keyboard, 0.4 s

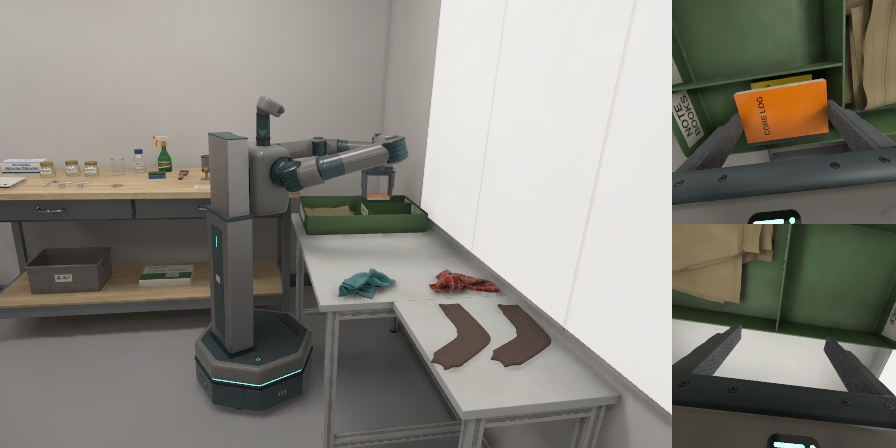R 223 557 2199, 0 100 0, 98 0 18, 128. L 253 639 2490, 0 100 0, -98 0 -18, 124. Base. Camera 1536, 1 31 95, 100 -4 0

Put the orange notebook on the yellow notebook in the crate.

L> f43 x12
